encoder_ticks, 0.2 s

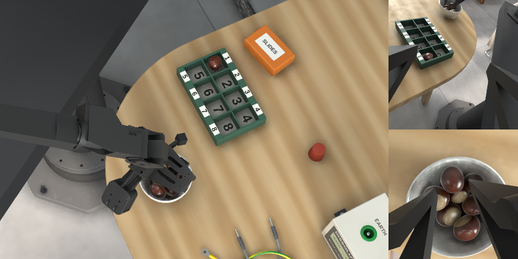R joints 33 19 106 11 39 127, 427 -201 59, 16 25 -95, 97 -21 11, 31. L joints 23 -11 137 87 49 66, 321 194 206, 18 -89 -41, -97 -22 5, 66. Camera 625 -545 1199, -16 35 -92, 88 47 3
2424,2260,3259,2176,2495,3488,31,2309,1919,3609,3043,2603,2801,66

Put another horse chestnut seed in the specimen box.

2428,2272,3271,2185,2453,3495,31,2309,1919,3609,3043,2603,2801,66
